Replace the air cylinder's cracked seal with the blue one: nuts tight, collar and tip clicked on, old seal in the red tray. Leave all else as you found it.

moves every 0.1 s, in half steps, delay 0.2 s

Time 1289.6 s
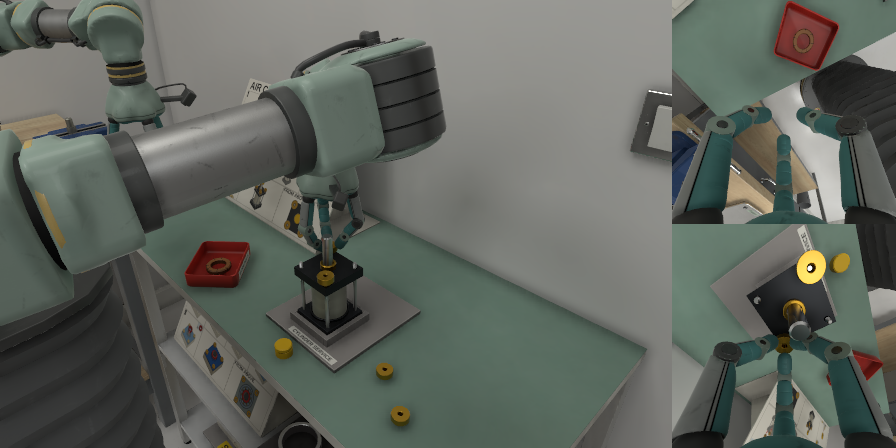C530 R498605420500600501412500548016t500484647i515508646m487508646e512530352 L416586456500600499570500428034t500525646i521487647m478487647e349528474

R500508496499586498500e499514503
R502508495499546498500m497500502e498510505
hold
hold
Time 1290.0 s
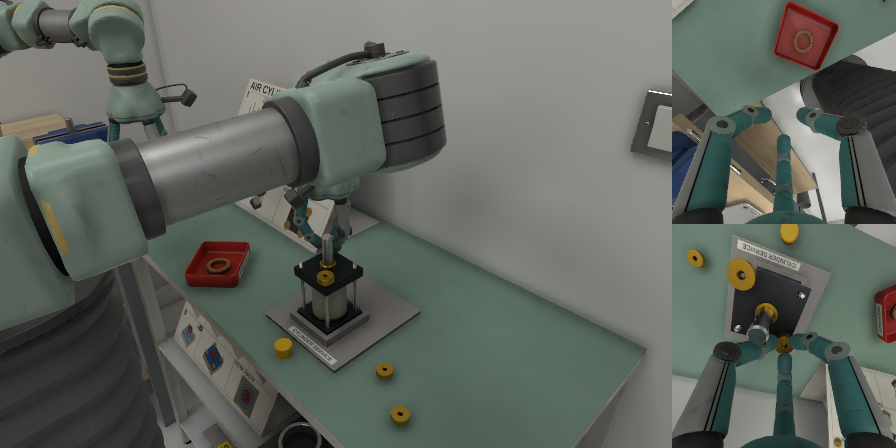C530 R498605420501600500457500590016t500484647i515508646m487509646e512532352 L417586456500600499570500428034t500525646i521487647m478487647e349528474

R500506496m498499501
hold
R500504496t500495501i503504501m494501501
R500496496t500490500i506506501m491504500
R500486496500494500500t500490500i507507501m492504500
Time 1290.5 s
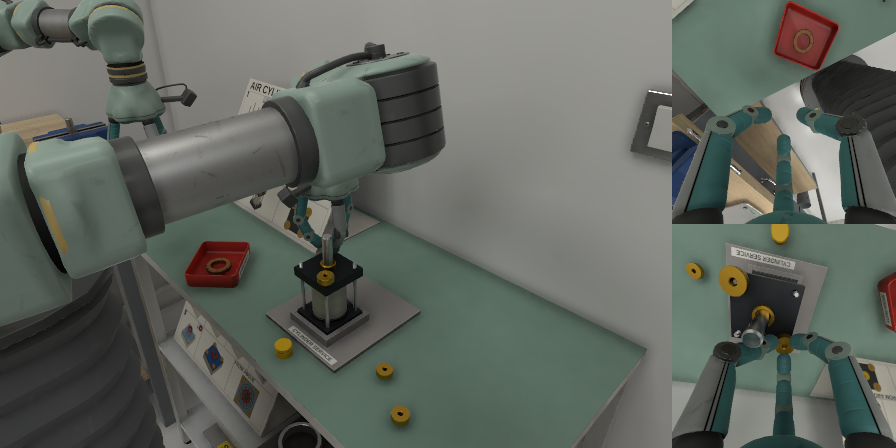C530 R498605420501600500461500592018t500484646i515508646m484509647e512532352 L416586456500600499570500428034t500525646i521487647m478487647e349528474

R500484496500456500500t500495500m497503499
R500486496501414502500t500501500i502500500m501501499
R500494496501384502500i500498499
R499496498500374500500m502500500
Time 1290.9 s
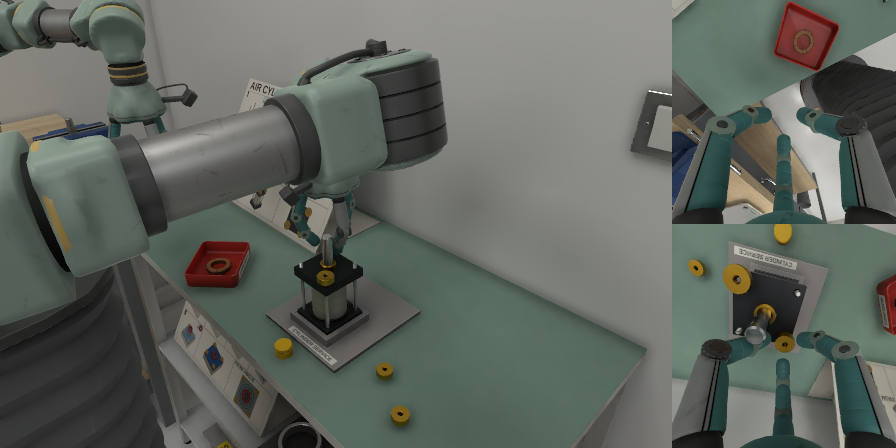C530 R498604420501600500448500585036t500474647i521514647m477512647e512530352 L417586456500600499570500428034t500525646i521487647m478487647e349528474

R499498498500370500500
R499500498500376500500
R500512496500414500500
R500522496500456500500
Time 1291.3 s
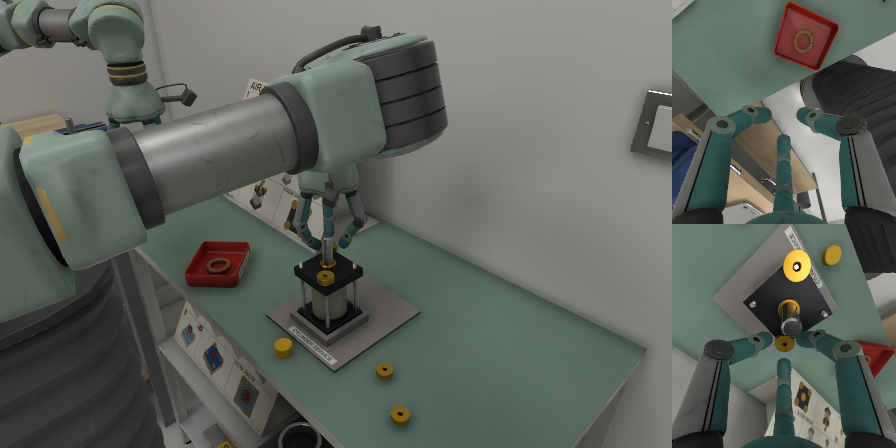C530 R498604420500600500403500525032t500476647i521512646m479512647e512527352 L417586456500600499570500428034t500525646i521487647m478487647e349528474

R498520496
hold
hold
hold
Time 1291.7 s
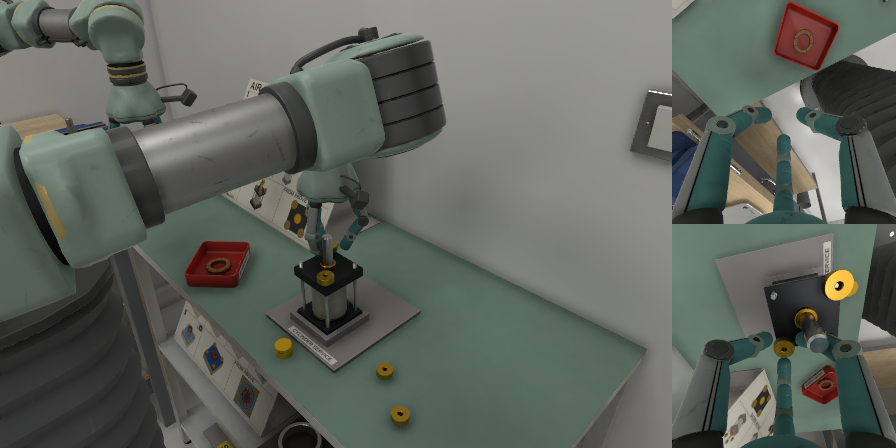C530 R498607420500600500400500496032t500476647i521512646m479512647e512529353 L417586456500600499570500428034t500525646i521487647m478487647e349528474

R500498496502502499500t500504500i497498500m504497500
R500498496502504499500t500505500i496498500m505497500
R501498497500506500500t500505500m505497500
Rt500505500i496498500m501499499
R501498497500504500500t500503500i496498500
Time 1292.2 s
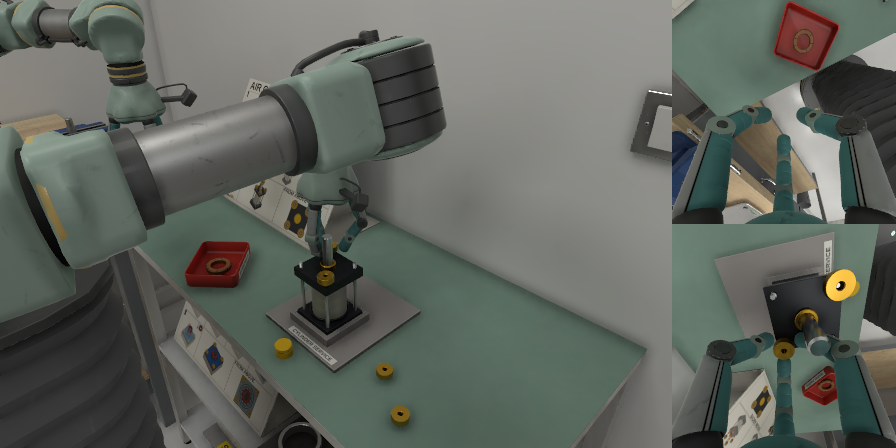C530 R498607420501600500400501498025t500480647i518511646m482511647e512529353 L417586456500600499570500428034t500525646i521487647m478487647e349528474

R500498496500512500500t500501500i500499500m502498499
R498498496500548500500t500505498i495497498m508495497
R498498496500588500500t500508496i491495495m513492495
R500498496500616500500
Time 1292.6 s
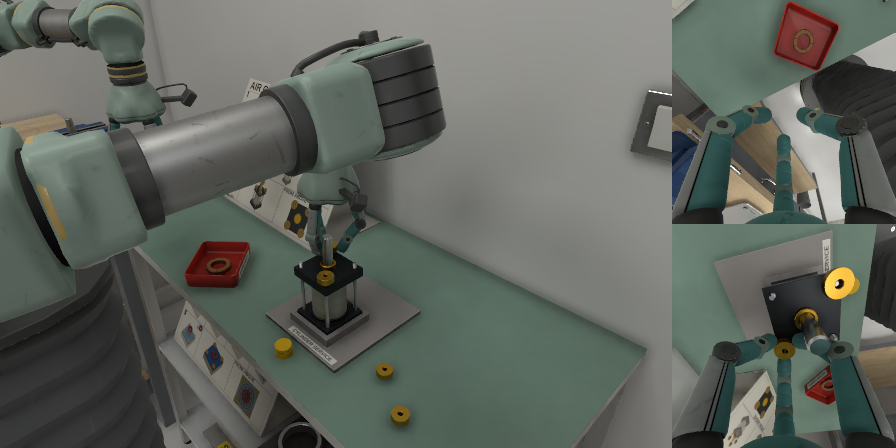C530 R498607420500600500400500504023t500482647i517510647m482511647e512529353 L417586456500600499570500428034t500525646i521487647m478487647e349528474

R500498496500626500500t500508496i490496495m510493495
R500496496500630500500i490497496m509492495
R500496496500624500500m508491495
R500496496500586500500
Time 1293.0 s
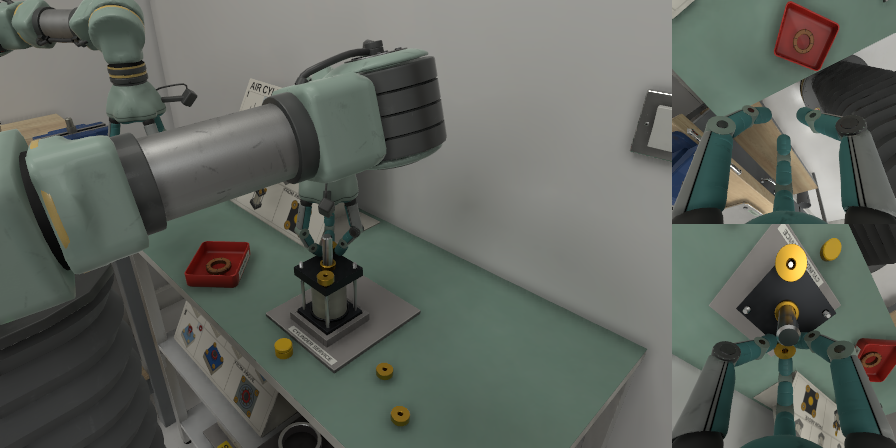C530 R498607420500600500425500566021t500483646i517508646m485511647e512532352 L417586456500600499570500428034t500525646i521487647m478487647e349528474

hold
R501496497500514500500i488498495m508489495
Rt500509496i486497494m509488494
Rt500510495i485497493m511487493
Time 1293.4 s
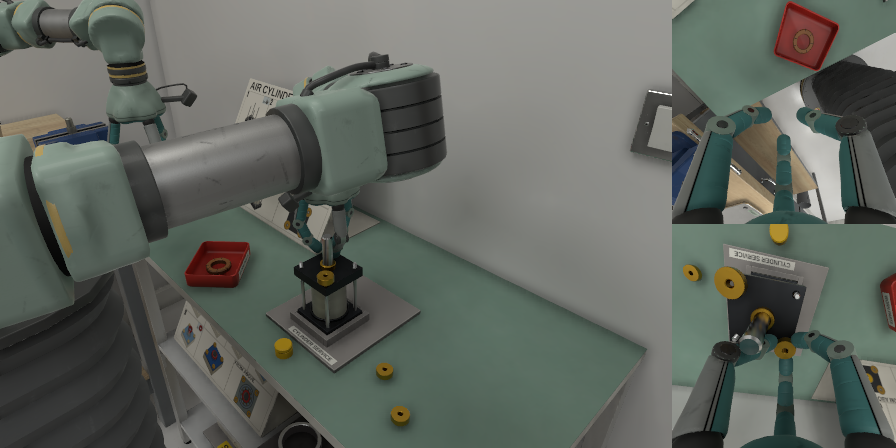C530 R498607420500600500463500593021t500483646i518508646m485512647e513534352 L417586456500600499570500428034t500525646i521487647m478487647e349528474

Rt500508497i488497495m509491495
R499496498502496499500t500503499i496499499m503497499
R499496498502488499500t500499500i501500500m499500500
R499498498500450500500t500498500i502501500m498501500
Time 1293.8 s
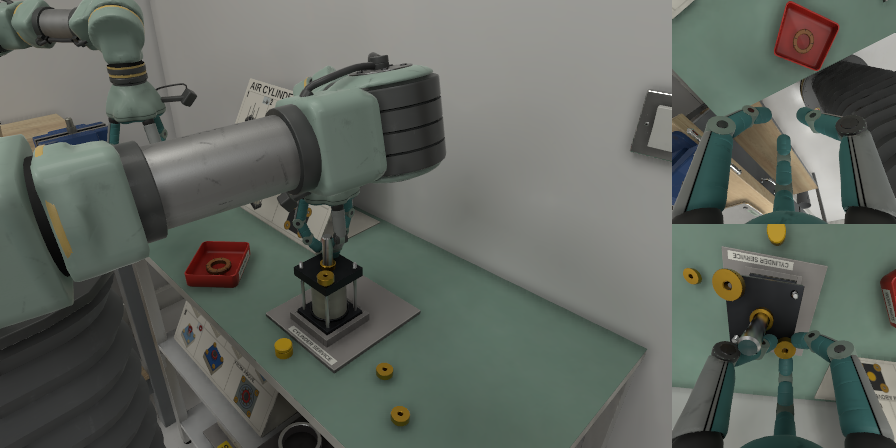C530 R498607420500600500464500593021t500483646i517508646m485511647e513534352 L417586456500600499570500428034t500525646i521487647m478487647e349528474

R499498498500410500500t500497500i503502500m497502500
R499498498500382500500t500497500i503502500m497502500
R498498496500372500500t500497500i502502500
R498496496500368500500i500501500m498500500
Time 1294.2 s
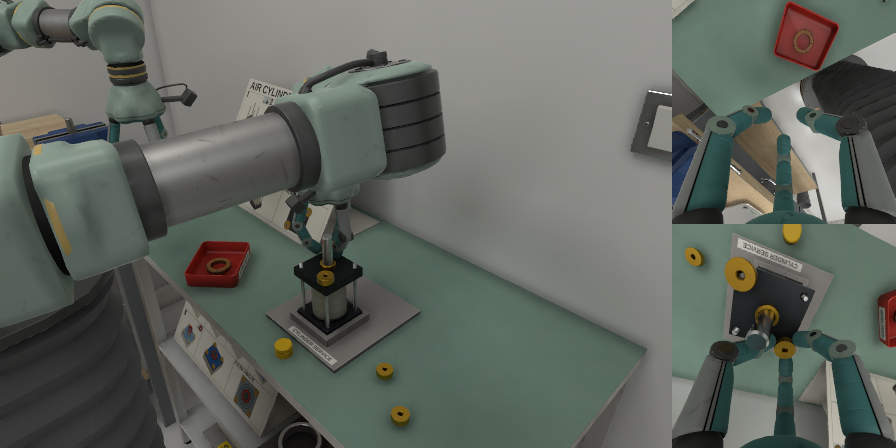C530 R498607420500600500434500575027t500480647i520509647m483513647e512532352 L417586456500600499570500428034t500525646i521487647m478487647e349528474

R498496496500376500500t500498500i499501500m498499500
R498498496501414502500
R500498496501456502500m499499500
Ri500501500
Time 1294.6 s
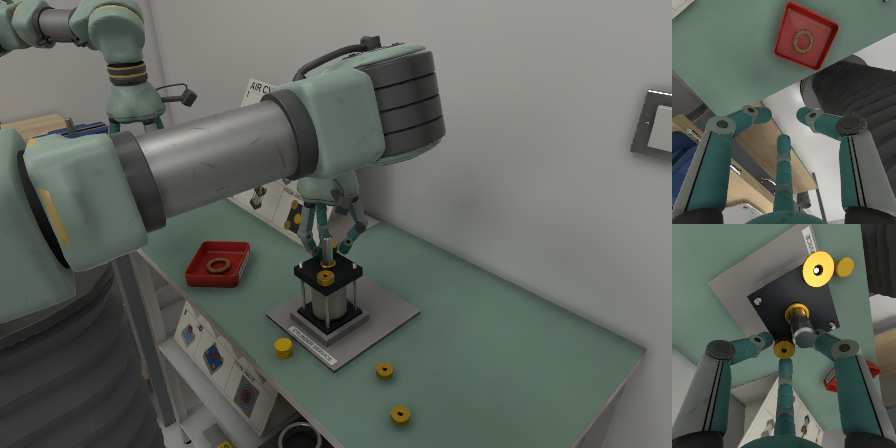C530 R498607420500600500400500508031t500477647i521511647m480513647e512529353 L417586456500600499570500428034t500525646i521487647m478487647e349528474

hold
hold
R499496498502502499500t500505500i496498500m504497500
R499498498502504499500t500506500m505496500
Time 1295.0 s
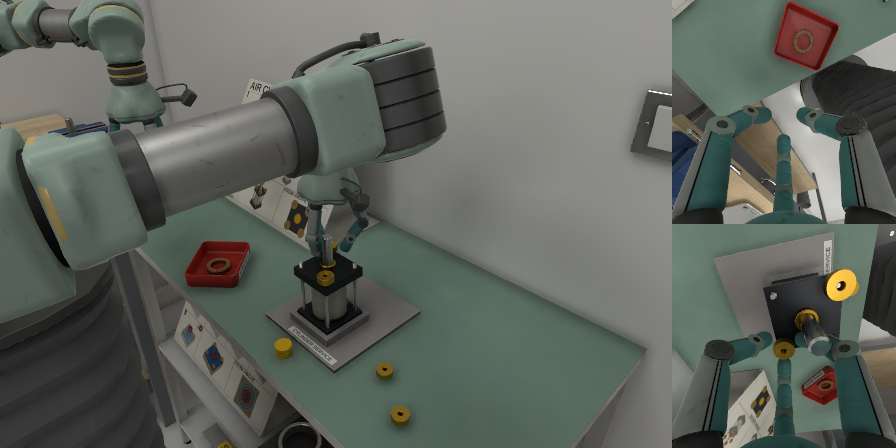C530 R498607420500600500400500496032t500476647i521512647m479512647e512529353 L417586456500600499570500428034t500525646i521487647m478487647e349528474

Rt500506500i496497500m505497500
R498498496500506500500t500506500i495497500m506497500
Rt500502499i498499499m503498498
R500498496500512500500t500506497i493497497m508495496
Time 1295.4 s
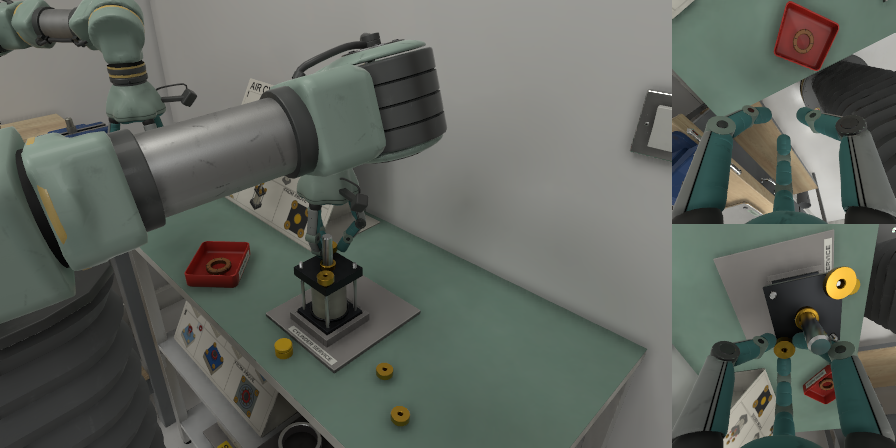C530 R498607420500600500400500499023t500481648i517510647m483510648e512529353 L417586456500600499570500428034t500525646i521487647m478487647e349528474

R500498496500548500500t500510494i488494493m513492492
R500498496500588500500t500512494i486492492m515491491
R498498496500616500500i486493493m515490492
R498496496500626500500i485495493m513489492e498514505
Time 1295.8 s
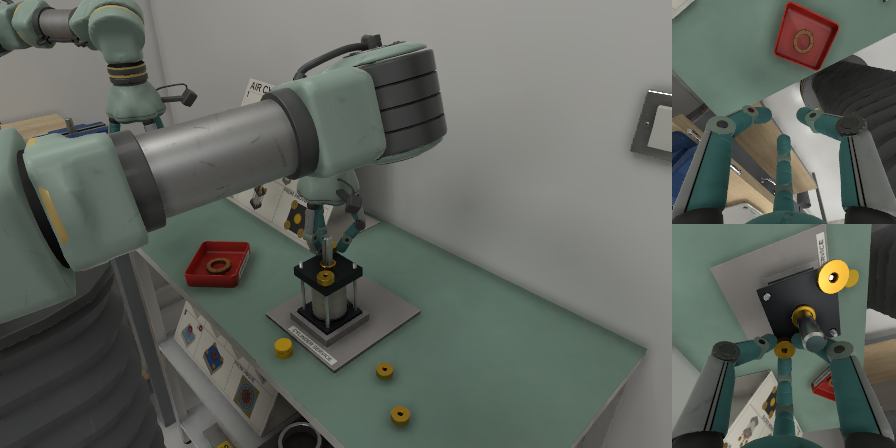C530 R498607420500600500403500524020t500483646i517508646m485511647e512530352 L417586456500600499570500428034t500525646i521487647m478487647e349528474

R498496496500630500500i484496493m512488493
R498496496500624500500i484497493m511488493
R498496496500586500500
R498496496500544500500i482499493m510486493
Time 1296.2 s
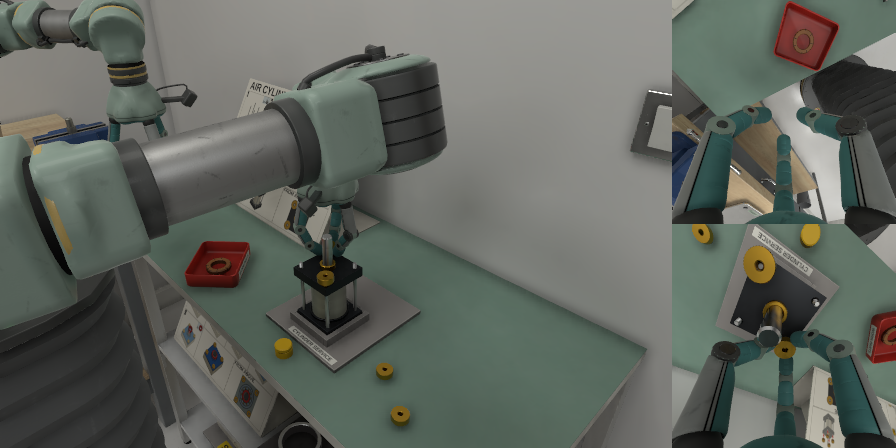C530 R498608420500600500447500585020t500483646i518506646m487512646e512533352 L417586456500600499570500428034t500525646i521487647m478487647e349529474

Ri483501493m509483492
hold
Ri482502493m508481492
Rt500508497i489498496m509489495
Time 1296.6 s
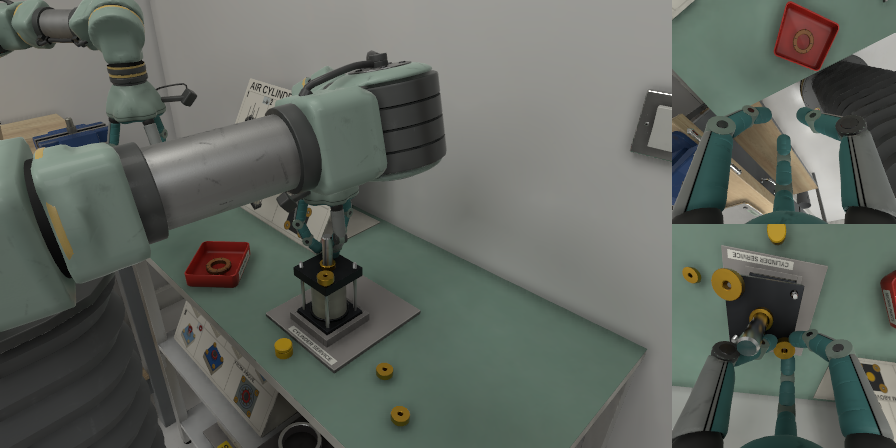C530 R498607420500600500464500593020t500483646i517505646m487513646e512533352 L417586456500600499570500428034t500525646i521487647m478487647e349528474

R501494497t500503499i496500499m502495499
Rt500499500i501500500m500501500
R501494497t500498500i502501500m498501500
R501492497t500497499i502502499m497501499
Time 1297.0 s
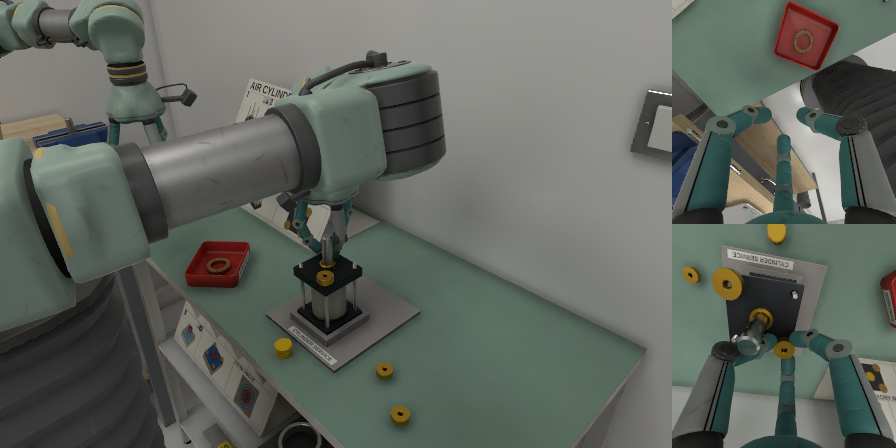C530 R498607420500600500464500593022t500481647i519506646m487514647e512533352 L417586456500600499570500428034t500525646i521487647m478487647e349528474

R500482496t500496499i503502499m496501499
R498472496t500495500i503505500m494500500
R498460496i502504501
R498452496i501504501m496498501
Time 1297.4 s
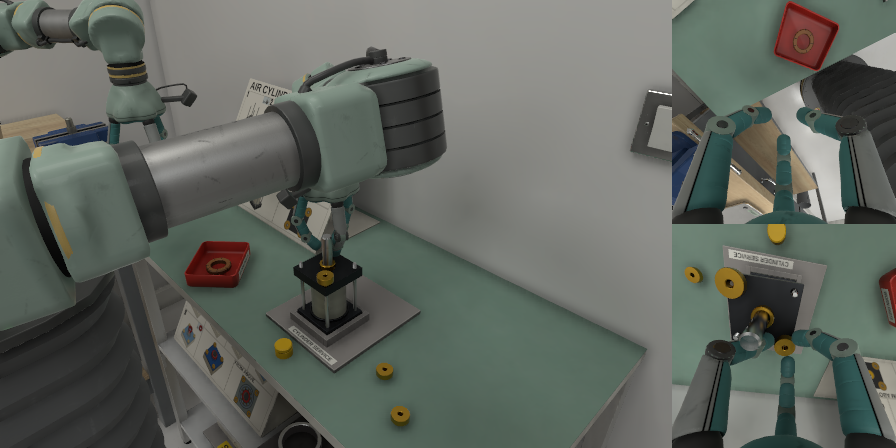C530 R498605420500600500464500593030t500477646i522508646m483515646e512532352 L417586456500600499570500428034t500525646i521487647m478487647e349528474

R500448496500496500500
R502450495500492500500m498499500
R504464487500488500500i500501500
R509476477500486500500
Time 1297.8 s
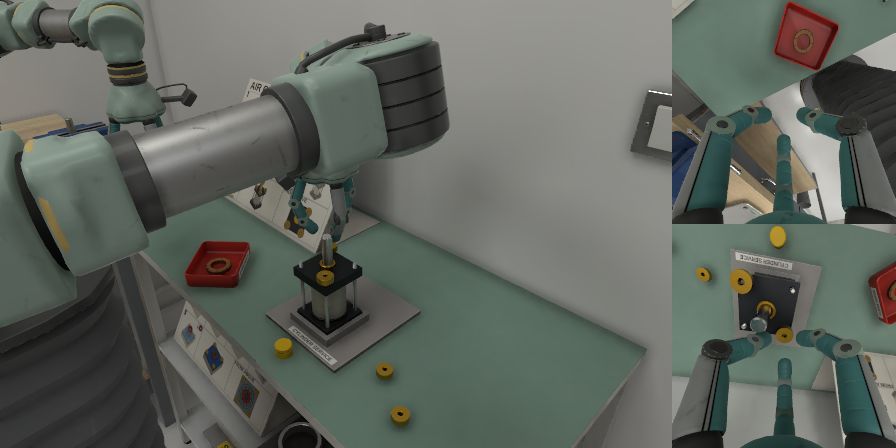C530 R498597420501600500462500593034t500475647i522512647m479513647e512526351 L417586456500600499570500428034t500525646i521487647m478487647e349528474

R511488469500486500500
R514492466500486500500
R515494465500486500500
R515496465500486500500
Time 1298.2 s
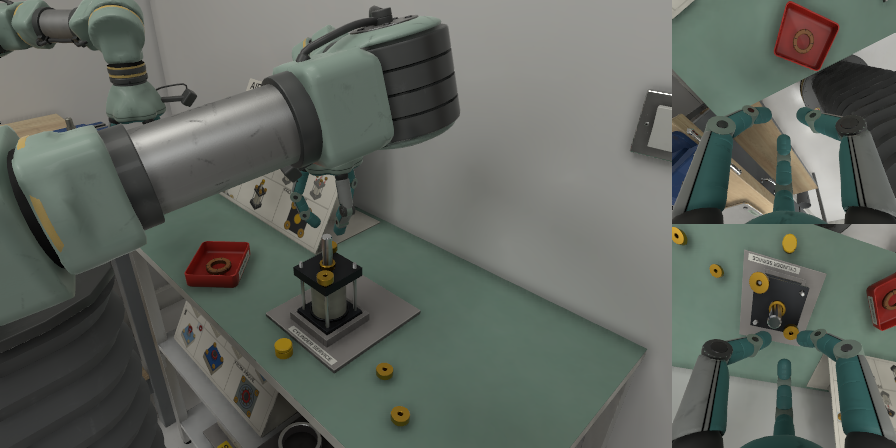C530 R500594416501600500455500589035t500475647i522513647m478513647e514524347 L417586456500600499570500428034t500525646i521487647m478487647e349528474

R518498461500486500500
R520498456500482500500
R525500444500478500500
R531506430498474501500i500495500
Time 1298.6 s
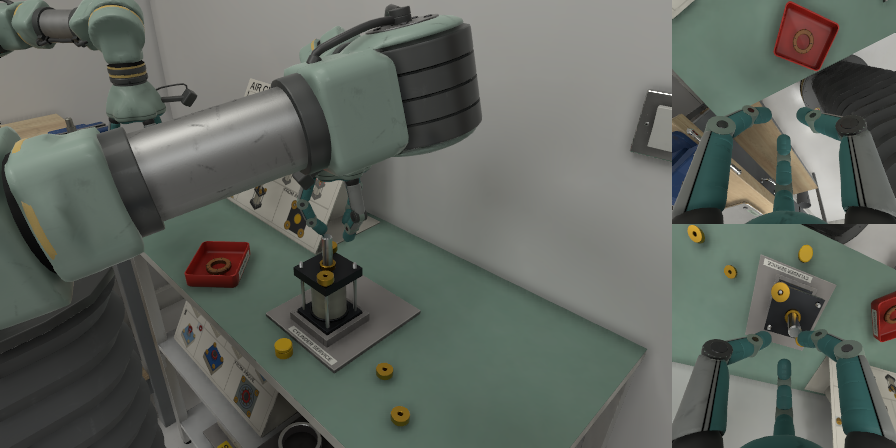C530 R503593410501600500446500584037t500475647i522518647m478513647e517523341 L416586456500600499570500428034t500525646i521487647m478487647e349528474

R537518424498470501500i499494499
R534526428500466500500
R528540438500466500500i499499500
R521552446500466500500
